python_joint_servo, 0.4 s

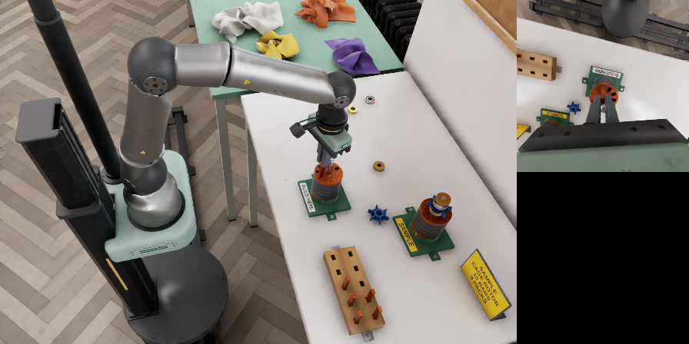R joints 46 13 39 102 -9 68 -22, 482 -99 181, 0 0 -100, -29 96 0, 7. Torso joints 440. Base. Camera 176 -701 976, 14 60 -79, 97 -23 0
arm.servo_j([0.798, 0.226, 0.673, 1.778, -0.151, 1.194, -0.378])
arm.gripper.move(0.007)
torso.move(0.440)
base.move(0.000, 0.000, 0.000)

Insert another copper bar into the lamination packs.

arm.servo_j([0.781, 0.260, 0.657, 1.842, -0.177, 1.102, -0.356])
arm.gripper.move(0.000)
